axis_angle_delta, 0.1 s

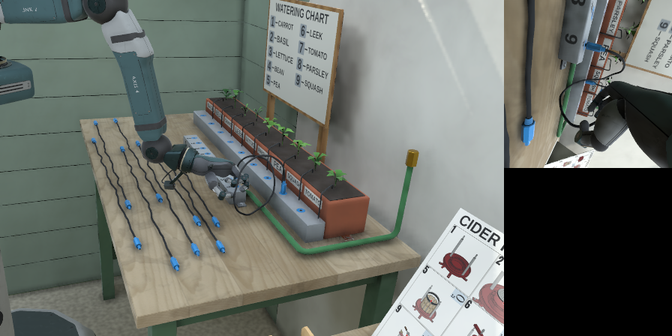R 272 -634 897, -27 -86 -44, 92 -36 16, 10, tips 17 29 106, 17 65 108, 6 43 74. Base. Camera -662 -1162 1427, 81 43 -39, 49 -87 6

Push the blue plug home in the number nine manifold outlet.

position: 0.1 0.4 0.2; rotation: 0.00 0.09 1.00 0.2; gripper: 1.0; thumb: 0.0 0.0 0.0; index: 0.0 0.0 0.0; middle: 0.0 0.0 0.0
base: 0.0 0.0 0.0
